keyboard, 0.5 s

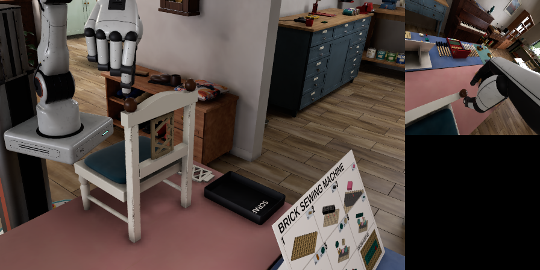R -152 273 814, 0 100 -1, 6 -1 -100, 24, tips 21 34 177, 22 98 178, 9 62 105, -14 57 94, -30 56 85. Base. Camera 1460, 2 44 90, 100 -5 0

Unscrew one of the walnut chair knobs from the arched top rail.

> d1 f35 x9 thumb 0 8 0 index 0 -7 0
